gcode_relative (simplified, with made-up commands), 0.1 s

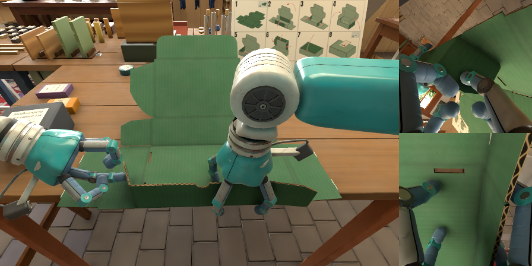R 354 -68 14, 0 1 -100, -74 68 1, 80, tips 0 -46 123, 47 0 123, 0 47 123, -47 0 123. L 361 138 55, 7 -76 -65, -7 64 -76, 7, tips 0 1 124, 19 0 91, 0 -20 91, -19 0 91. Base. Head 0 42. Camera 158 0 335, 75 0 -67, 0 -100 0

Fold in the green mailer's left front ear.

T1 G91 G1 X0.0 Y0.0 Z0.0 A0.0 B0.0 C0.0 S82.2
T2 G91 G1 X3.2 Y-6.7 Z0.2 A2.4 B-0.2 C-3.9 S5.2
